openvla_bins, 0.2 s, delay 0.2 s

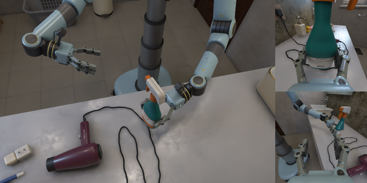R -156 -115 763, 95 23 20, -5 77 -64, 78. L 42 91 758, -85 50 -17, -51 -71 48, 79. Camera 797, 3 -56 -83

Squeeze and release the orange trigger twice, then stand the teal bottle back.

133 128 120 134 142 125 191 107 108 137 128 146 153 187
